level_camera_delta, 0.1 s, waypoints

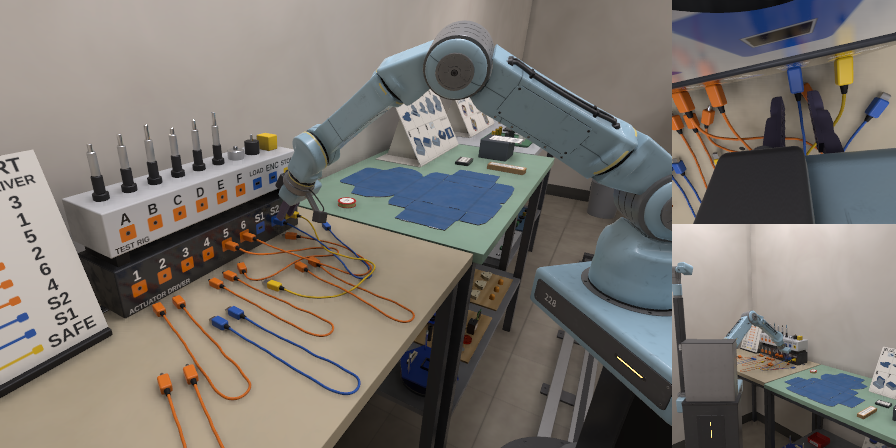R -119 389 917, -42 87 27, 55 0 84, 24. Base. Camera 1325, 0 41 91, 100 -1 0

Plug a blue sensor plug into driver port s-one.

R499490440501501500500 B500500500
